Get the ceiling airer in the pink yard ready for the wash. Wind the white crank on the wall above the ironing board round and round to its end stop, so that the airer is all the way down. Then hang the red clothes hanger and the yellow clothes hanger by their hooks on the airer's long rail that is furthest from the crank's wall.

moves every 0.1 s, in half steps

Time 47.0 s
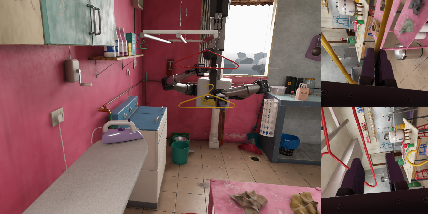C514 R573538636487499401500600500038e519574723 L614601629501532405500595532007e692569662

R406542590e405558571 L534378498476510502500
R408540588e411544583 L530376500476510502500
R413538582e421538588 L523374503479508501500
R425532571e435534581 L519374502479508501500
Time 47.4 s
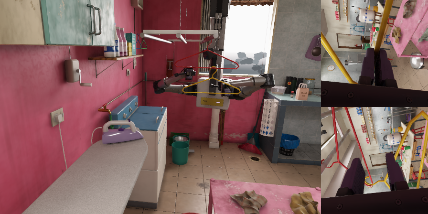C514 R552547656487500401500600500038e500584739 L620572629493514401500599514007e704558668

R447524550e457520563 L514376501480508503500
R467516530 L510378503482508501500
R483506512 L506384502486506502500
L502392501489504502500e509464524
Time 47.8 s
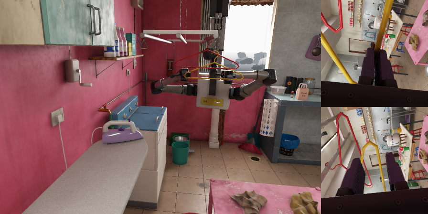C514 R546550661487500401500600500038e493588749 L622548630488503401500600503007e709551674

L499400502e499462524
R500500500 L496408502496502499500e493466522
L494420501e491472518
L494432501499500502500
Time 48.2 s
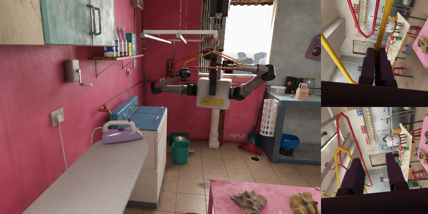C514 R546550661487500401500600500038e493588749 L621531630487500401501600500007e708544679

L496452502
L499472502
L499488502
L500494500
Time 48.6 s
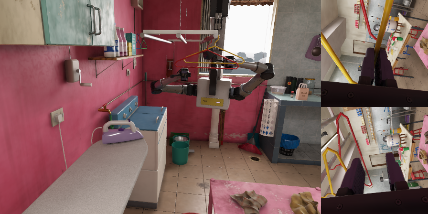C514 R546550661487500401500600500038e493588749 L621524630487500401500600500007e707541680

hold
hold
L489496502
L475494503
